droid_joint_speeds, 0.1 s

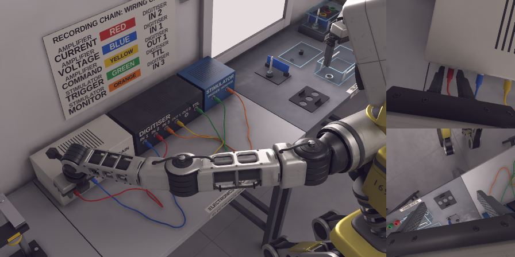R joints 124 43 -87 110 123 -104 73, 340 -150 1088, 0 0 -100, 0 100 0, 110. L joints 81 69 -90 29 -76 65 -27, 443 717 838, 33 10 -94, 27 -96 0, 27. Torso joints 330. Base. Camera -405 785 1821, 64 -35 -69, -48 -88 0

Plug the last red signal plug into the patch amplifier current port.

[0.00, 0.00, 0.00, 0.00, 0.00, 0.00, 0.00, 0.00, 0.03, 0.13, -0.02, 0.22, -0.05, -0.01, 0.11, 0.76, 0.000, 0.000, 0.000, 0.00]
